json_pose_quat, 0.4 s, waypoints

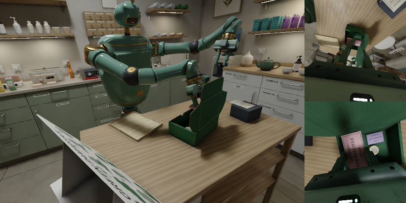R 602 41 126, 39 -2 -92, -1 -100 1, 56. L 604 219 320, -1 -46 -89, 100 0 -1, 35. Camera 922 -598 444, -68 63 -38, 70 72 -5
{"right": {"position": [0.602, 0.041, 0.126], "rotation": [0.007, 0.980, -0.004, 0.199], "gripper": 0.056}, "left": {"position": [0.604, 0.219, 0.320], "rotation": [0.163, 0.687, 0.687, -0.171], "gripper": 0.035}}

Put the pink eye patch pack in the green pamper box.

{"right": {"position": [0.602, 0.042, 0.124], "rotation": [0.008, 0.980, -0.004, 0.198], "gripper": 0.048}, "left": {"position": [0.603, 0.219, 0.224], "rotation": [0.166, 0.687, 0.687, -0.168], "gripper": 0.036}}
